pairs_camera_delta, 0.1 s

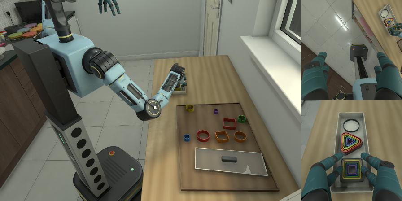R 170 -110 1322, 12 21 97, 99 -4 -11, 40, tips 19 -28 131, 19 28 131, -19 29 131, -19 -29 131. L -250 -539 1241, 10 79 60, 73 35 -59, 112, tips 19 66 131, 19 -66 131, -19 -66 131, -19 66 131. Base. Camera 775, -10 -79 -60

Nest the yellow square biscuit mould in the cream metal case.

R: position x=+1 y=+6 z=+5 grip=+7 thumb thumb_x=+0 thumb_y=-5 thumb_z=-1 index index_x=+0 index_y=+5 index_z=+0 middle middle_x=+0 middle_y=+0 middle_z=-1 ring ring_x=+0 ring_y=-1 ring_z=-1 | L: position x=+0 y=+0 z=+0 rotation rx=+0.0 ry=+0.0 rz=+0.0 | base forward=+0 left=+0 turn_left=+0.0
